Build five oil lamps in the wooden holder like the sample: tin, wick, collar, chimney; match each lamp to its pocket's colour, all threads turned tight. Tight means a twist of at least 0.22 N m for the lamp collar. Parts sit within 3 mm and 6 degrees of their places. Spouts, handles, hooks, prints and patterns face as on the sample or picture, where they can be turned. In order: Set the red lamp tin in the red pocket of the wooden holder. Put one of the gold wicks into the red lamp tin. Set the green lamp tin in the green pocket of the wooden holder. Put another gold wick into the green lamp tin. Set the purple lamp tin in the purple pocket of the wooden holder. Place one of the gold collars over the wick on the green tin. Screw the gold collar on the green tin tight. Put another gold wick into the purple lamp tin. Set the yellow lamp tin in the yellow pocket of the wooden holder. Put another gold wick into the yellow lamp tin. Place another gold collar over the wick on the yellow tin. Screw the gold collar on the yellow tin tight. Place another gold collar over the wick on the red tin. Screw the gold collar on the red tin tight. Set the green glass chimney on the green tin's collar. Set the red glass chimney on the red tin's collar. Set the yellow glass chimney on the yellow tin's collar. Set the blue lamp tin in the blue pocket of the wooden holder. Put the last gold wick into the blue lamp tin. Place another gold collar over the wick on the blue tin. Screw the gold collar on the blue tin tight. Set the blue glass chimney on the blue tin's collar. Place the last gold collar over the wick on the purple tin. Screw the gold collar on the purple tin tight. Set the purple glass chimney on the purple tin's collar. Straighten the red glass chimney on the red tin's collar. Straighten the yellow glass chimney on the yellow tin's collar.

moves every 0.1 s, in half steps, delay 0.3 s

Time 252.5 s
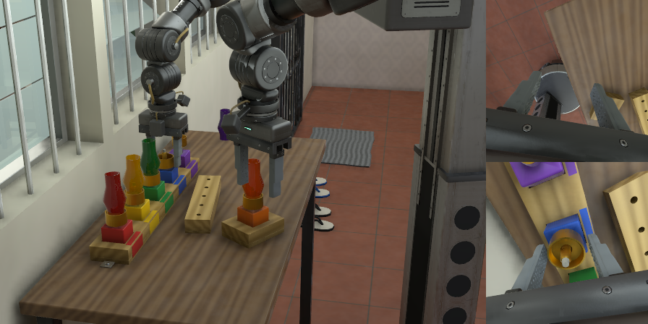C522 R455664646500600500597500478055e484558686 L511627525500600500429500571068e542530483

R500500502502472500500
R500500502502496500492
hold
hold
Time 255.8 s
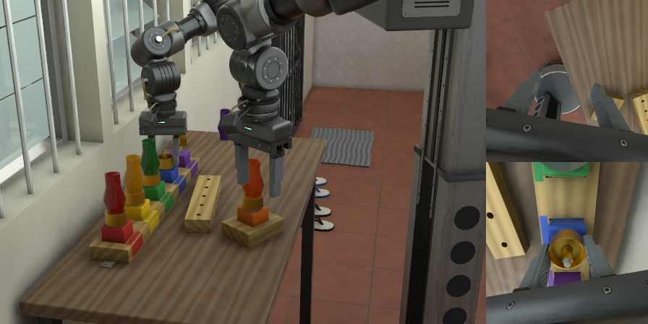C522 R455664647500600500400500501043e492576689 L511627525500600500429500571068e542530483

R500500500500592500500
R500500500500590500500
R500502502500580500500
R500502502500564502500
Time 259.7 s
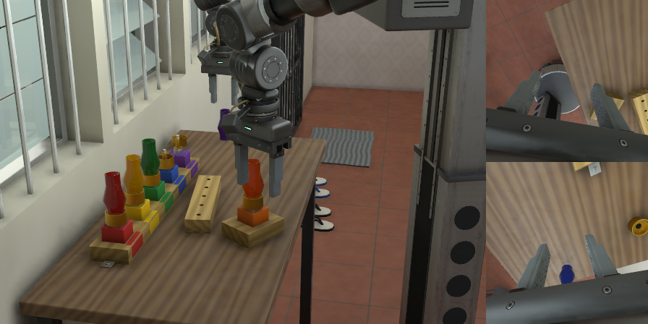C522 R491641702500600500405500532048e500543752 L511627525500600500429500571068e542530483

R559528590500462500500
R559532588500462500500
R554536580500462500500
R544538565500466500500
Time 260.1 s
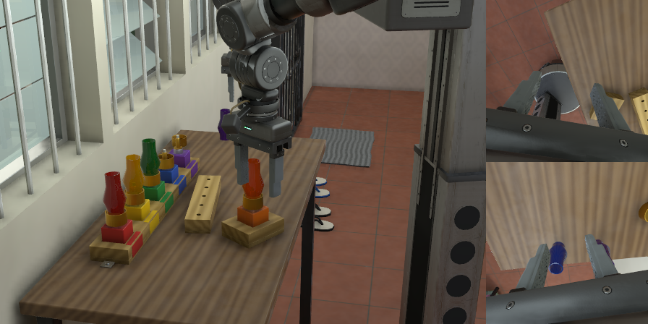C522 R503646720500600500400500506048e517543768 L511627525500600500429500571068e542530483

R527536541500474500500
R512528521500484500500
R503514506
hold
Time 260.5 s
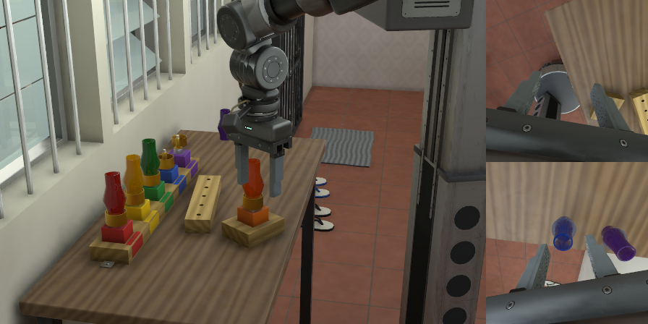C522 R513654735500600500402500482048e532542777 L511627525500600500429500571068e542530483

hold
hold
R500508500
R500520498
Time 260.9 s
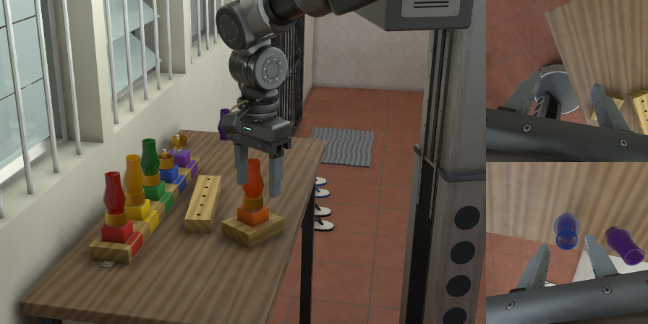C522 R514656737500600500403500477048e533543777 L510627525500600500429500571068e542530483

R500536498
R502544498
R500536500
R500522500502500500475
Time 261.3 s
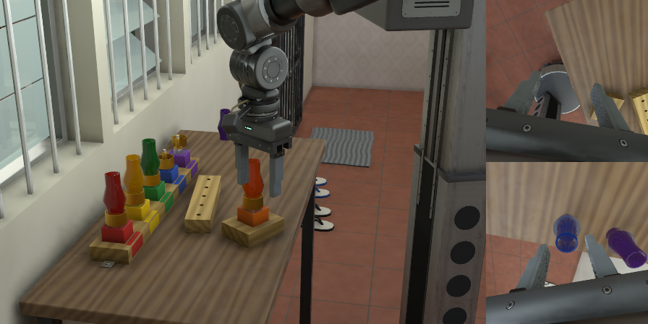C522 R514659737500600500403500477048e532544777 L511627525500600500429500571068e542530483

R500510502
R502506500
hold
R500502500
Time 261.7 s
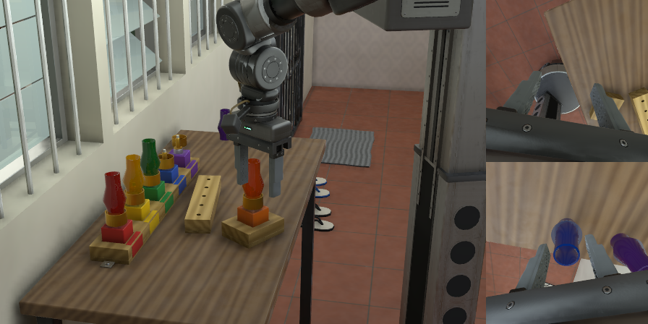C522 R514665737500600501403500477048e530548775 L511627525500600500429500571068e542530483

hold
hold
R500502500500500502490
hold
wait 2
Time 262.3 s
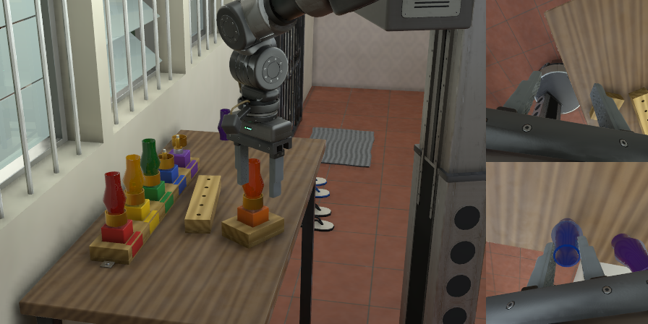C522 R514666737500600501403500477029e530548774 L511627525500600500429500571068e542530483

R498486500
R496466496
R488436483
R480418468
R465420446500500498500
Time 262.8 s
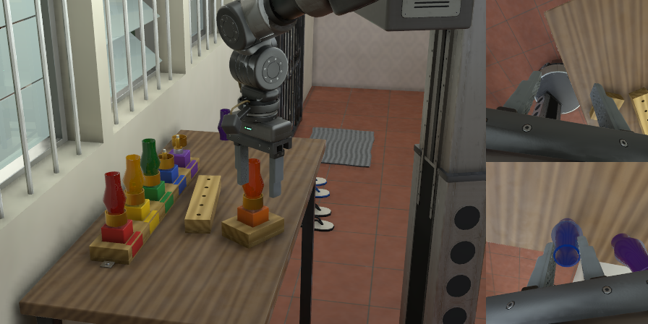C522 R514665737500600501403500477029e530548775 L511627525500600500429500571068e542530483

R451434427e438486471
R442450414e416494451
R437460411e410498440
R439470408e411502432
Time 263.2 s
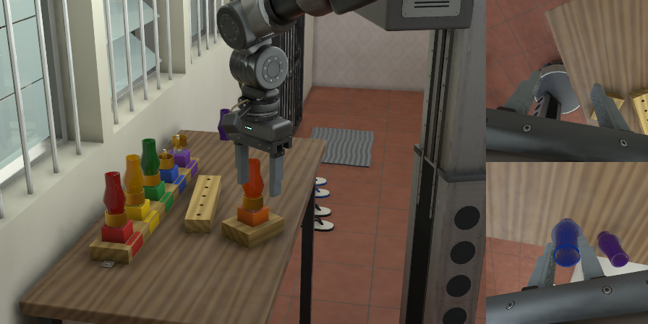C522 R510651731499600500403499477029e529543775 L511627525500600500429500571068e542530483

R441474408e417502429
R439478404498498500500e420502419
R439482406e428500418
R437484407e431496413
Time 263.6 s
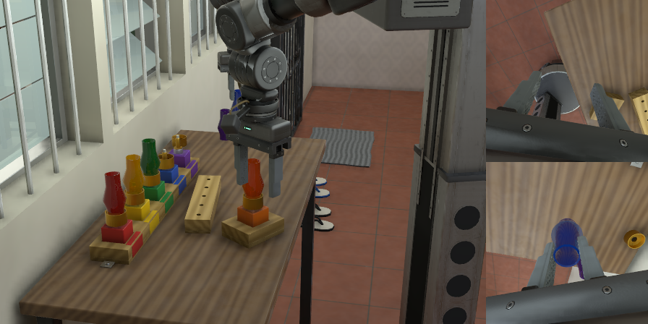C522 R498642713500600501403500477029e512542764 L510627525500600500429500571068e542530483

R439486406
R437486405
R439488406
R438488404
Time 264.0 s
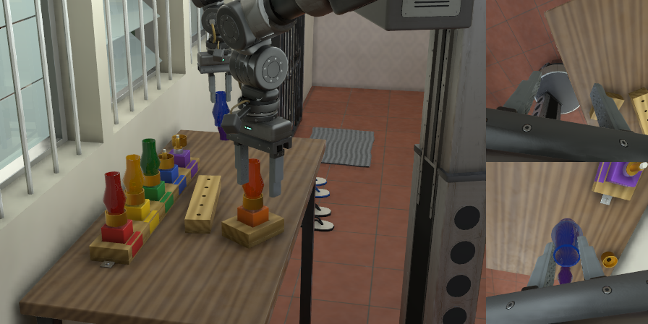C522 R486638694500600500403500476029e496542747 L511627525500600500429500571068e542530483

R438490404
R439492406
R437492407
R439494410
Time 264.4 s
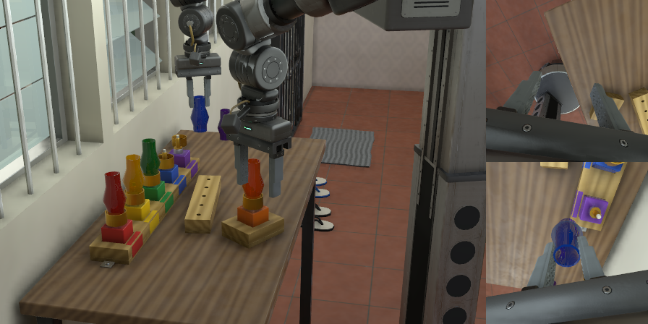C522 R475636677501600500403501476029e486542728 L510627525500600500429500571068e542530483

R448496419
R461500440
R475502463
R488502485
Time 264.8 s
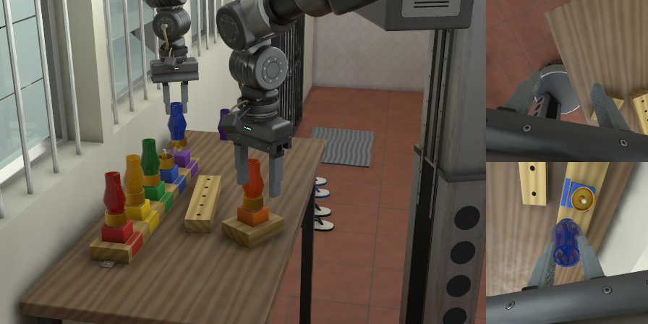C522 R460634656501600500403501476029e480542707 L510627525500600500429500571068e542530483

hold
hold
hold
hold
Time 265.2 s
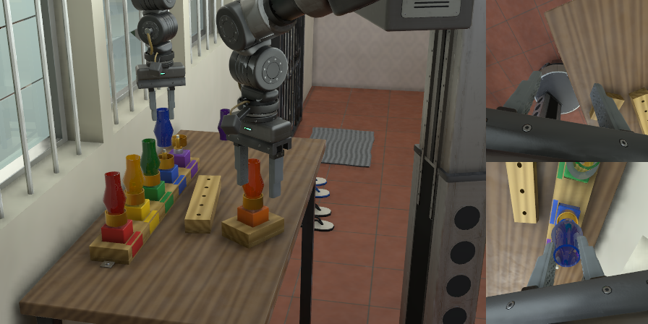C522 R454635646500600500403500476029e479542696 L511628525500600500429500571068e542530483

R502508500
R502518500
R502528500
R502530502
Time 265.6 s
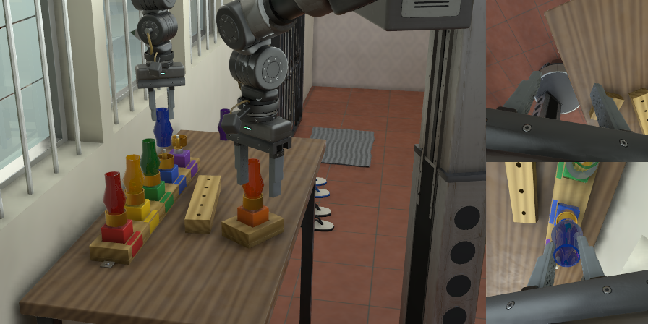C522 R454635647500600500403500476029e479542696 L511627525500600500429500571068e542530483

R502528502
R500522500500504500500e501506492
R500518500500514500500e501508494
R500514500500526502500
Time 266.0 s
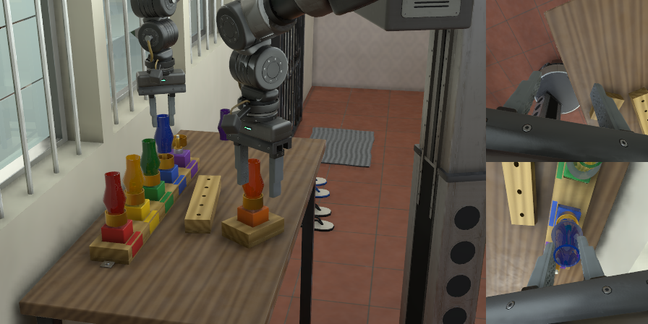C522 R455640647500600500403500476029e480545695 L511627525500600500429500571068e542530483

R502512500500532500500
R502514500500534500500
R500516500500536500500
R500514500500534500500
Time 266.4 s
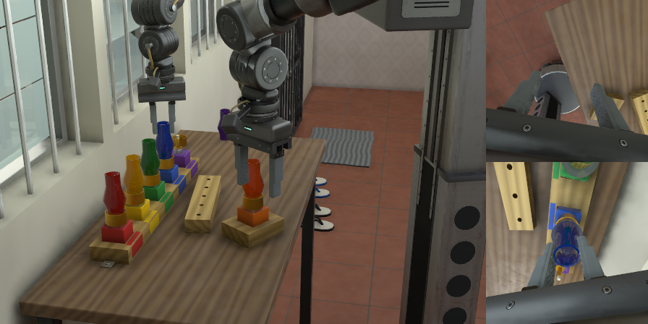C522 R455643647500600500401500485029e480547695 L511627525500600500429500571068e542530483

R500508500498522500500
R502504500498508500500
hold
hold
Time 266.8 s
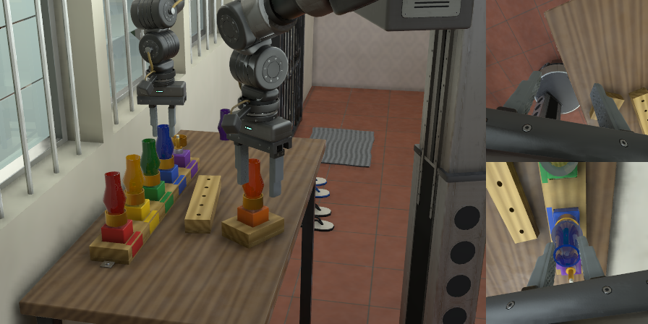C522 R455645647500600500400500510029e481550694 L511627525500600500429500571068e542530483

R500504500500500500518
hold
hold
hold
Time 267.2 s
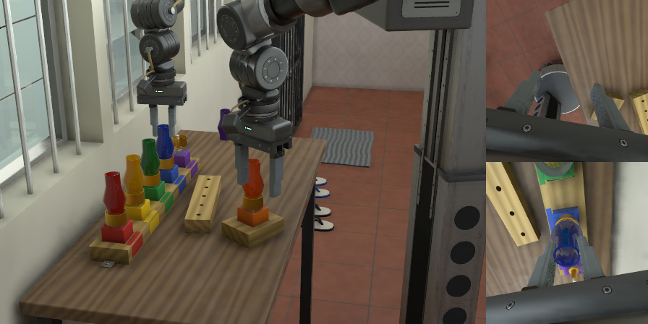C522 R455645647500600500401500513029e481551695 L511627525500600500429500571068e542530483

R500496500
R502478500
R502458502498502500500
R503438506496510500500e491458529
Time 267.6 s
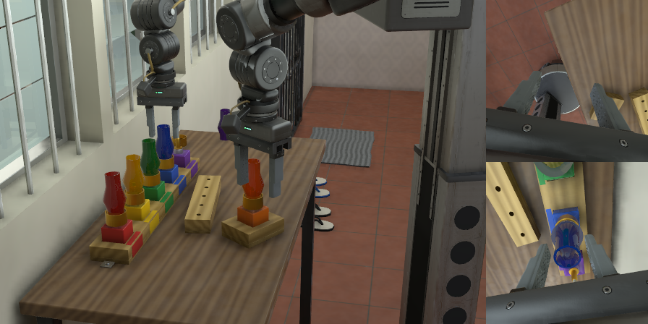C522 R455646647500600500401500513047e481551694 L511627525500600500429500571068e542530483

R508432515494518501500e491446543
R519450542494528501500e498460569
R533482573494534501512
R535512595492538501500
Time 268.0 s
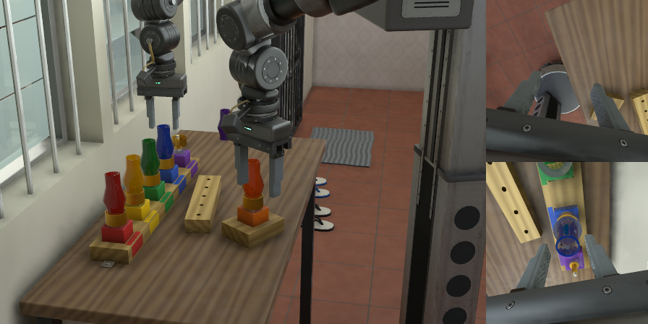C522 R455639647499600499401500516047e480547698 L511627525500600500429500571068e542530483

R532530603492538503500
R527542608492538503500
R518546605494538503500
R510550604494538503500
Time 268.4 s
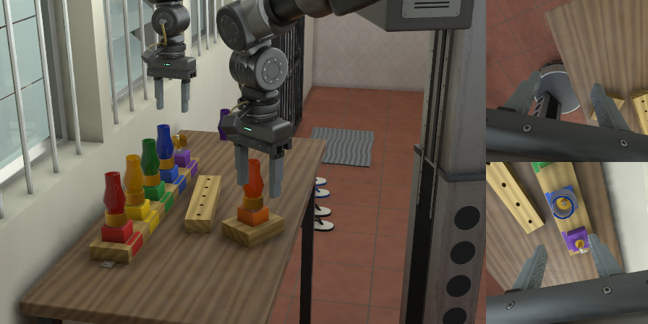C522 R460633659497600495407499537059e482543716 L511627525500600500429500571068e542530483

R506552602495538505500e554520584
R498554603495538505500e555516576
R492554602495536505500e554520564
R488558604495538507500e553522556
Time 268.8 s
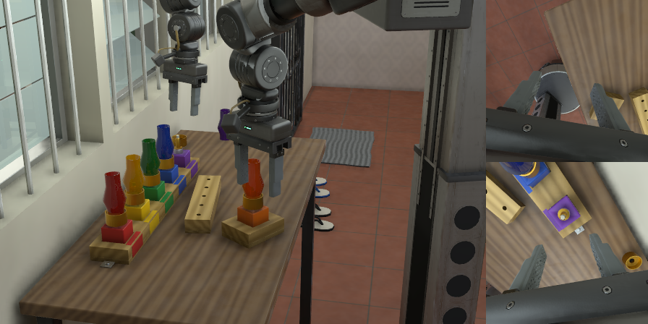C522 R464642681493599491421500561059e492549737 L511627525500600500429500571068e542530483

R482558603495538507500e546520545
R475556600497538506500
R471556596497538506500
R468556590498538504500
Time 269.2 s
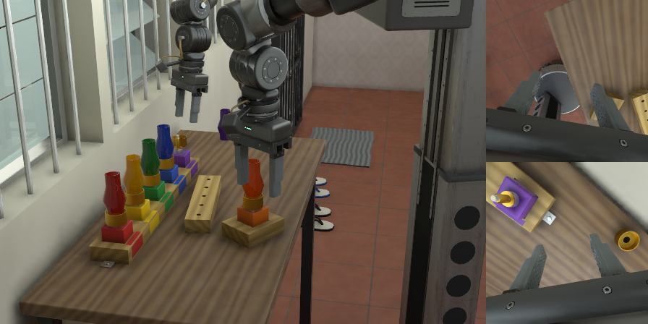C522 R463654702487599490440500580059e503553751 L511627525500600500429500571068e542530483

R467554580500536502500
R474544555500526502500
R482530532500518502500
R491514513
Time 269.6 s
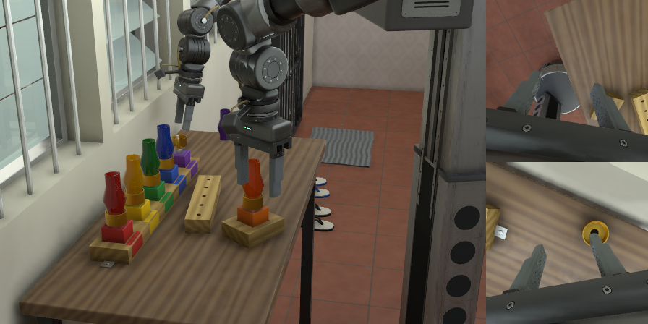C522 R458664720482598492461501592059e510558756 L511627525500600500429500571068e542530483

hold
hold
hold
hold
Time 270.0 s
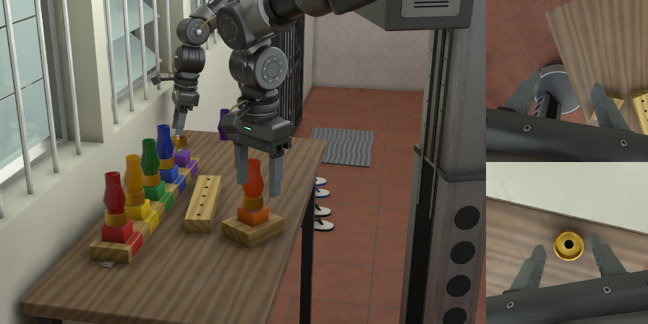C522 R453672730480598495477500597059e510563753 L510627525500600500429500571068e542530483

R498510500
R498520500
R500530498
R500534498
